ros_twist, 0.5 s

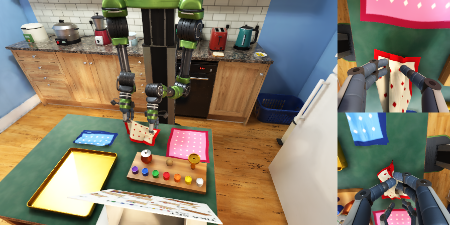R 488 -71 909, 0 0 -100, -100 1 0, 0, tips 0 -4 140, 12 7 144, -12 7 144. L 485 69 854, -2 0 -100, 100 -2 -2, 26, tips 0 22 145, 12 -21 146, -12 -21 146. Base. Camera 1143 258 1534, -77 -12 -63, -15 99 0

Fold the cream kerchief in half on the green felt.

right_twist: {linear: {x: 0.000, y: 0.000, z: -0.014}, angular: {x: 0.00, y: 0.00, z: 0.00}}
right_gripper: {position: 0.000}
right_thumb: {thumb_x: 0.000, thumb_y: 0.000, thumb_z: 0.000}
right_index: {index_x: 0.000, index_y: 0.000, index_z: 0.000}
right_middle: {middle_x: 0.000, middle_y: 0.000, middle_z: 0.000}
left_twist: {linear: {x: 0.004, y: 0.000, z: -0.044}, angular: {x: 0.00, y: 0.00, z: 0.00}}
left_gripper: {position: 0.030}
left_thumb: {thumb_x: 0.000, thumb_y: 0.000, thumb_z: 0.000}
left_index: {index_x: 0.000, index_y: 0.000, index_z: 0.000}
left_middle: {middle_x: 0.000, middle_y: 0.000, middle_z: 0.000}
cmd_vel: {linear: {x: 0.000, y: 0.000}, angular: {z: 0.000}}
